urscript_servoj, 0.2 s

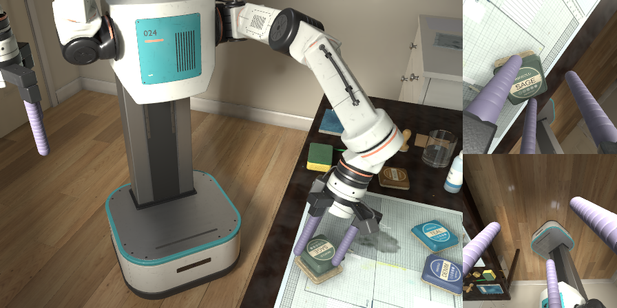R joints 154 -2 -27 77 42 -96 3, 618 -410 322, 0 0 -100, 0 -100 0, 116. L joints 105 -1 26 30 20 -84 -141, 827 49 68, 3 -37 -93, 10 -92 37, 76. Torso joints 568. Camera 1265 -350 665, -75 36 -56, 43 90 2
servoj([2.6861, -0.0311, -0.4683, 1.3499, 0.7337, -1.6682, 0.0478]) # right
rq_move(0) # right
servoj([1.8342, -0.0163, 0.4573, 0.5315, 0.3575, -1.4728, -2.4695]) # left
rq_move(88) # left
set_torso([0.568])

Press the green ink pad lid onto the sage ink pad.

servoj([2.6872, -0.0311, -0.4682, 1.3507, 0.7339, -1.6687, 0.0479]) # right
servoj([1.8183, -0.0269, 0.4610, 0.4993, 0.3599, -1.4897, -2.4720]) # left
rq_move(103) # left
